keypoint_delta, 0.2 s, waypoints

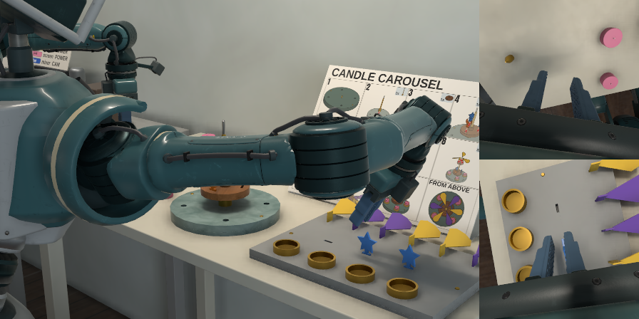R 199 428 1075, -36 86 35, 68 -1 73, 16. L -261 380 1489, 0 100 0, 30 0 -95, 34. Base. Camera 496, 0 29 96, 100 1 0

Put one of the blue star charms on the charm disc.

R511503493501502498501502498 L500500500 B500500500
